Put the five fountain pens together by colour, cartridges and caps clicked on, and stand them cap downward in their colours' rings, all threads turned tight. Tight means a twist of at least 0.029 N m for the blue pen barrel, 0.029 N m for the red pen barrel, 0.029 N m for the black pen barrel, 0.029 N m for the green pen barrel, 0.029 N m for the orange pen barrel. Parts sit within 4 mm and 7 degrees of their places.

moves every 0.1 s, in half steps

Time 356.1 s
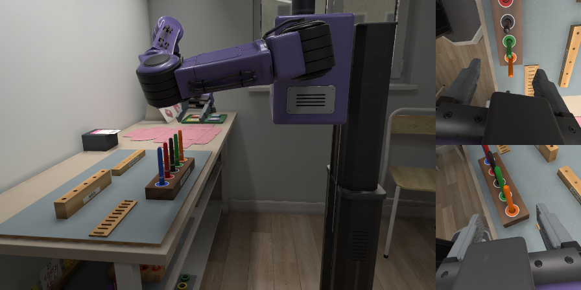C515 R473552527467557425408500540080e558487607 L463536494500600500409500541080e470509415

hold
hold
hold
hold
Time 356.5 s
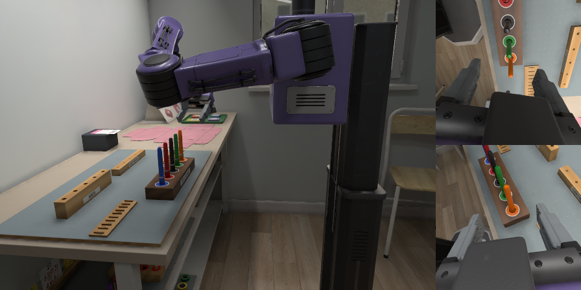C515 R473552527467557425408500540080e558487607 L463536494500600500409500541080e470509415

hold
hold
hold
hold
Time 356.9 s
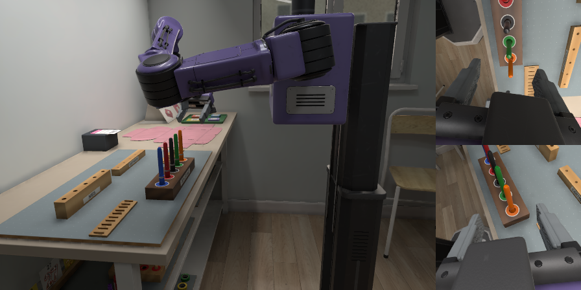C515 R473552527467557425408500540080e558487607 L463536494500600500409500541080e470509415

hold
hold
hold
hold
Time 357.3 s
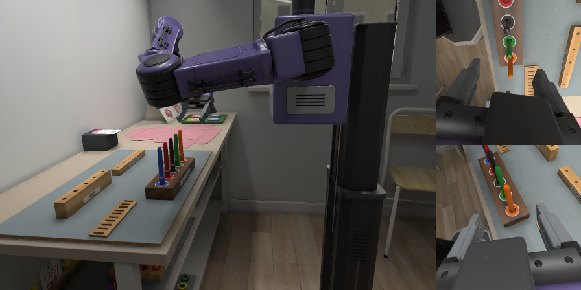C515 R473552527467557425408500540080e558487607 L463536494500600500409500541080e470509415

done
